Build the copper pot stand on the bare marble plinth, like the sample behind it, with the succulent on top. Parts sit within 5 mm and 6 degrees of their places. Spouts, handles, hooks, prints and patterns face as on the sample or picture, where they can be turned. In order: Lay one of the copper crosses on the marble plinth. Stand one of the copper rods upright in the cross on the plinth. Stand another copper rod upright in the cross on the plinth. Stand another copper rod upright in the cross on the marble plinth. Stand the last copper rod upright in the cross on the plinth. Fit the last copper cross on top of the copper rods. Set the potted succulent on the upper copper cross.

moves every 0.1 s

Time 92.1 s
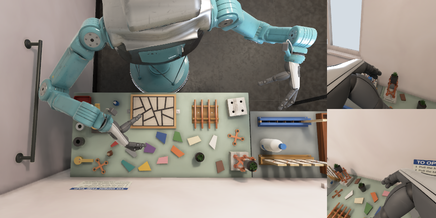C584 R473713253573564524513522403096t515488623i521606624m504606625e381719294 L598705288440562449443511581096t515512623i521394624m504394625e604741369

hold
B499505504
B497517515
B494533527
B492545537
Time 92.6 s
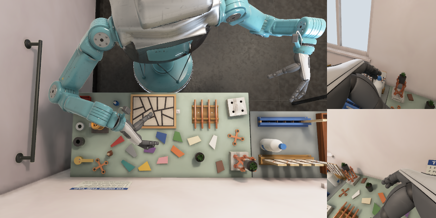C584 R489713256571564529519522404096t515488623i521606624m504606625e392719292 L612705298443562446438511578096t515512623i521394624m504394625e611741377

B490549541
B491546539
B493538532
B496524520
hold
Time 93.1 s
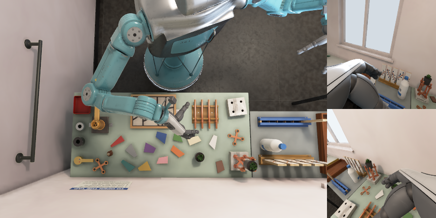C584 R523713266567565537529522407096t515488623i521606624m504606625e425719290 L641705322449561440430511570096t515512623i521394624m504394625e631741402

hold
hold
hold
hold
hold
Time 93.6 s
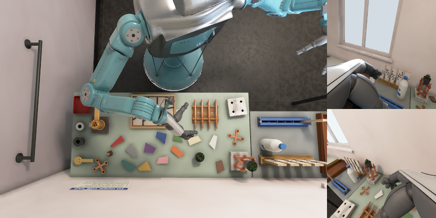C584 R522713265567564536529522407096t515488623i521606624m504606625e424719289 L639705321449561440430511570096t515512623i521394624m504394625e631741402

hold
R501499501
R504498502503500498500
R509496505506500494500e502501499
R514493508511500490500e502501499
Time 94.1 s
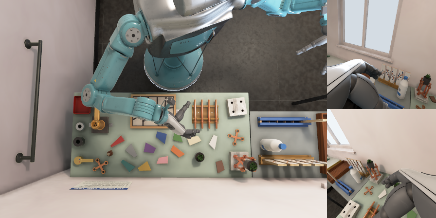C584 R524711267571558540531526408096t515488623i521606624m504606625e425720289 L639705321449562440430511570096t515512623i521394624m504394625e631741402

R519489511515500487500e505502498
R523485514520500485500e508504497
R526481515525500482500e509504497
R527475515531500480500e510504497
R527470513537500478500e511505496
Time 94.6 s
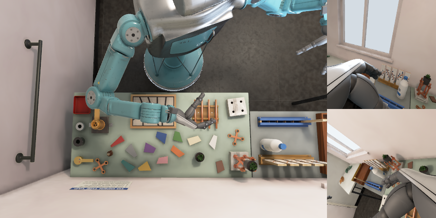C584 R538699275582511556543552427096t515488623i521606624m504606625e429721288 L639705321449562440430511570096t515512623i521394624m504394625e631740402

R526467510542500478500e512506496
R525464504548500478500e514506495
R522462496554500478500e515506495
R520465487559500479500e516507496
R518471476564499480500e517507496
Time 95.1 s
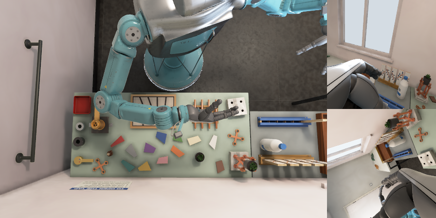C584 R550677272570434526570571492096t515488623i521606624m504606625e437724285 L639705321449562440430511570096t515512623i521394624m504394625e631741402

R517480466568498482500e519506496
R517493457571498483500e519505496
R518504460574495484500
R520511479576488484500
R523516500576482483500
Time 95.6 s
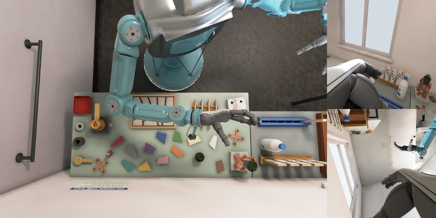C584 R559677253552443436578502562096t515488623i521606624m504606625e448728283 L639705321449562440430511570096t515512623i521394624m504394625e631740402

R527523512576480483500e525515504
R529530519577479486500e525514505
R530535522575481489500e525511504
R529538506567491495500e526501498
R527538485556503503500e527488490
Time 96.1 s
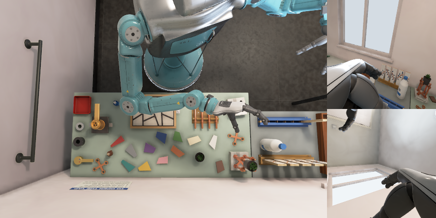C584 R575698258567530432556420520096t515488623i521606624m504606625e462734285 L639705321449562440430511570096t515512623i521394624m504394625e631741402

R522539476548510509500e528479485
R516540480543512512500e526477486
R510539487539514513500e525477488
R505536494535515514500e524476490
R500532500531515515500e522477491
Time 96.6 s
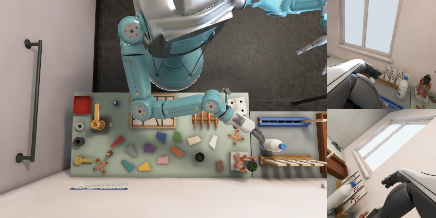C584 R580720252540583461567445451096t515488623i521606624m504606625e475723278 L639705321449562440430511570096t515512623i521394624m504394625e631741402

R495527504527515515500e520478493
R492523507523515514500e518480495
R490518508520514513500e516481496
R489513508516512513500e514483497
R489509508513511512500e512485498
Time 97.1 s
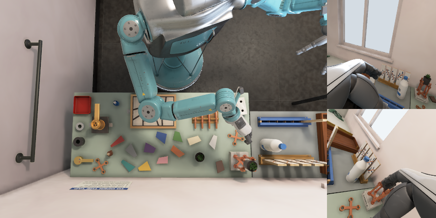C584 R574731257512599490559485421096t515488623i521606624m504606625e484713275 L639705321449562440430511570096t515512623i521394624m504394625e631741402

R490506508510509510500e511487499
R491504506507508508500e508490499
R494503504505506506500e506493500
R496501503503503504500e504495500
hold
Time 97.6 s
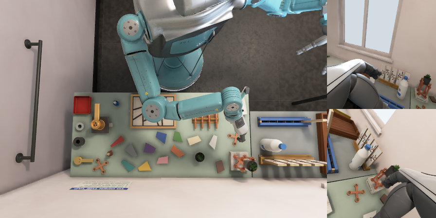C584 R570733260500600500551500414096t515488623i521606624m504606625e488708275 L639705321449562440430511570096t515512623i521394624m504394625e631741402

hold
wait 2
Ri499500500m500490500
Ri497500500m500466493
Ri495500500m501445471
Ri495500500m502452457
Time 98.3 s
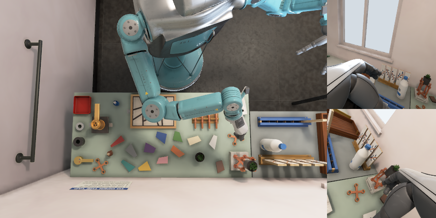C584 R570733260500600500551500414084t515488623i518605624m504569616e488708275 L639705321449561440430511570096t515512623i521394624m504394625e631741402

Rm502474462
hold
Rm500497492
Rm500500495
hold
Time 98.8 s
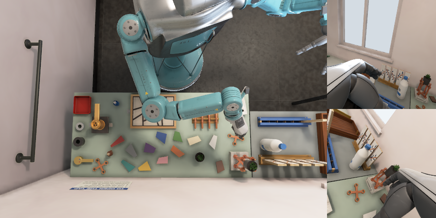C584 R570733260500600500551500414072t515488623i515605624m506543576e488708275 L639705321449561440430511570096t515512623i521394624m504394625e631741402

hold
hold
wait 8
R502503498t500502501i500494502
R504506497t500507502i500487502
R506509496t500512501i500484498
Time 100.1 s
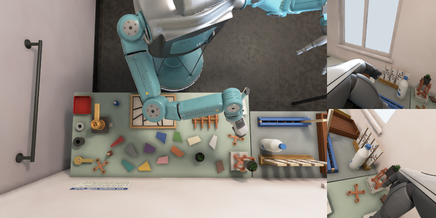C584 R572734259500600500551500414063t515492624i515595626m506544575e489708275 L639705321449562440430511570096t515512623i521394624m504394625e631741402

R507511494t500512501i500488496
R508514493t500510500i500491489
R509517492i501489485
R511519491t500502497i501490487
R512520491t500505493i501492493
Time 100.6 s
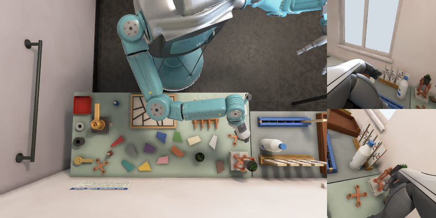C584 R576743255500600500551500414040t515505624i516576608m506544575e492711277 L639705321449562440430511570096t515512623i521394624m504394625e631741402

R512522491500501499500t500510485i500498498
R511522490t500511484i500497500
R511522491t501510488
R511522491500500500500t500501500i500498500
R511523492t500504500i501493498m500500498e510502506
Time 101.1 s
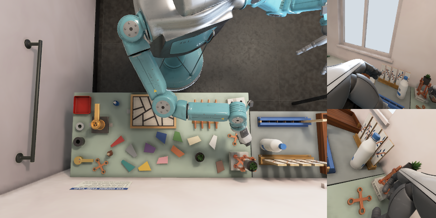C584 R582755250500600500551500414026t516517609i517572608m506544575e497714281 L639705321449562440430511570096t515512623i521394624m504394625e631741402

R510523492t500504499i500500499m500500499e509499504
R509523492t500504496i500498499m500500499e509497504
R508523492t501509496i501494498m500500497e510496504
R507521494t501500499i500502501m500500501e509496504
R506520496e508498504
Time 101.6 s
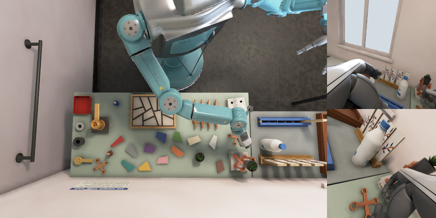C584 R587767246500600500551500414017t517524606i517569607m506544573e502713283 L639705321449562440430511570096t515512623i521394624m504394625e631740402

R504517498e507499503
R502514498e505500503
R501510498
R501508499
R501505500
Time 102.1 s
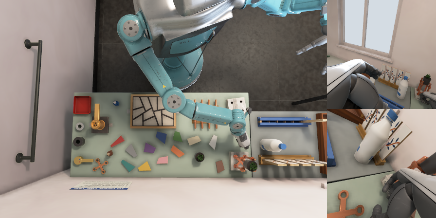C584 R588773245500600500551500414021t517522606i517572607m506544574e505713285 L639705321449562440430511570096t515512623i521394624m504394625e631741402

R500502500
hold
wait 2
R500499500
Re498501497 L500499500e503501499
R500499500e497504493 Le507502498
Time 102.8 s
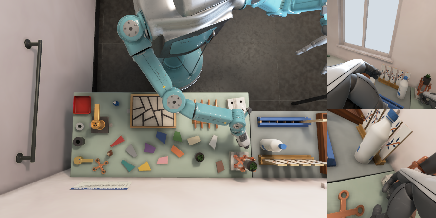C584 R588773245500600500551500414021t517522606i517572607m506544574e505713285 L639704321449561440430511570096t515512623i521394624m504394625e631741402

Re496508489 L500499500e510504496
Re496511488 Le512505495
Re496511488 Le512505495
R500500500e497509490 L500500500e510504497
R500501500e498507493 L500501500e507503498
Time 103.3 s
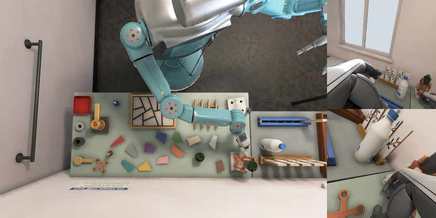C584 R588773245500600500551500414021t517522606i517572608m506544574e503719279 L639705321449562440430511570096t515512623i521394624m504394625e637743400

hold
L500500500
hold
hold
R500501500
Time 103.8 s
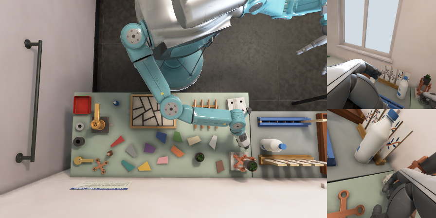C584 R588773245500600500551500414021t517522606i517572608m506544574e503719278 L639705321449561440430511570096t515512623i521394624m504394625e638743399

hold
R500499500500498500500
R500497501500495500500
R500496501500491500500
R501496502500487500500
R501496503500484500500
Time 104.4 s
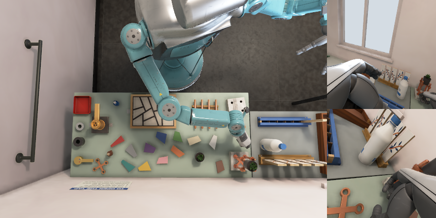C584 R588772246500600500561500421021t517522606i517572608m506544574e500719277 L639705321449561440430511570096t515512623i521394624m504394625e638743399

R501496504500483500500
R501497505500482500500
R501497507500482500500
R501497507501482500500
R502498507501482500500
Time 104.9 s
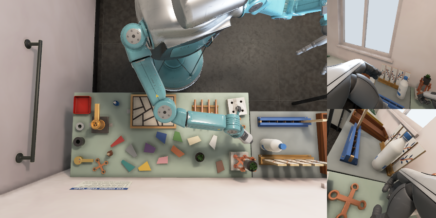C584 R589770249500600500583500445021t517522606i517572608m506544574e497719275 L639705321449561440430511570096t515512623i521394624m504394625e638743399

R502498507500482499500
R501499508500482499500
R501500509500482500500e500497499
R502500509500482500500
R502499509500482500500
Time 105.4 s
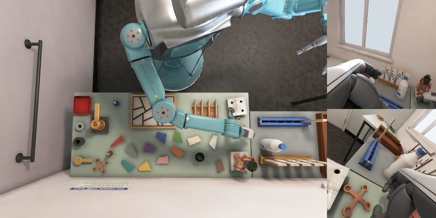C584 R590769253500600500597500475021t517522606i517572608m506544574e496718275 L639705321449561440430511570096t515512623i521394624m504394625e637743399

R502501509500482500500
R502501509500482500500
R502502509500482500500
R502502508500482500500
R501502507500482500500
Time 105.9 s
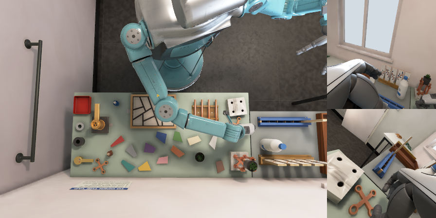C584 R591770258501600500600499507021t517522606i517572608m506544574e499719277 L639705321449561440430511570096t515512623i521394624m504394625e637743399

R501503507500482501500e513494505
R501504506500482501500e516490505
R501503505500482500500e518491507
R501503504500483500500e519492510
R501504503500486500500e519493511
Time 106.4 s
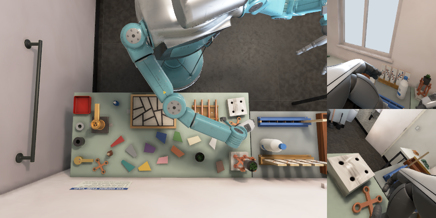C584 R591772261500600501592500539021t517522606i517572608m506544574e507716280 L639705321449562440430511570096t515512623i521394624m504394625e638743399

R501505502500490500500e516496510
R500504501499494500500e510498507
Re504499503
hold
hold
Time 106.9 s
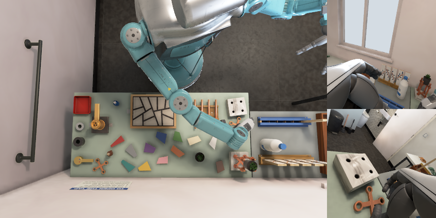C584 R591773261500600500588500548021t517522606i517572608m506544574e512714283 L639705321449562440430511570096t515512623i521394624m504394625e637743399

hold
R500506500
R500512499t500502500i500498500
R500516500
R500517500
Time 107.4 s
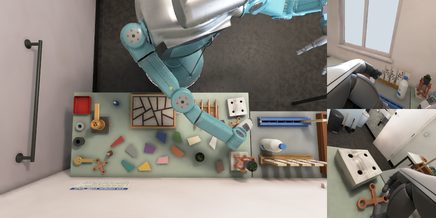C584 R591778261500600500588500548019t517523606i517570607m506544574e514716285 L639705321449562440430511570096t515512623i521394624m504394625e637743399

R500515500i500499500
R500511500t500503499i500497499m500500498
R500506500t500499500i500499500m500499500
Rt500500501i500501500m500500501
Rm500500501
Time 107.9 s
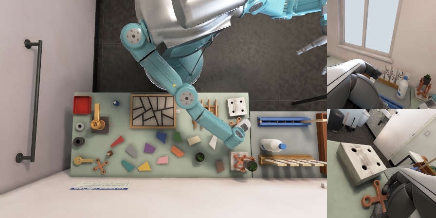C584 R591782261500600500588500548018t517524607i517570607m506543574e518717289 L639705321449562440430511570096t515512623i521394624m504394625e637743399

Rt500502500i500497500
Rt501505500
Ri501495501
Ri500495501
R500500500501500500500t500502500i501495500
Rt500502500i501494500e502499501
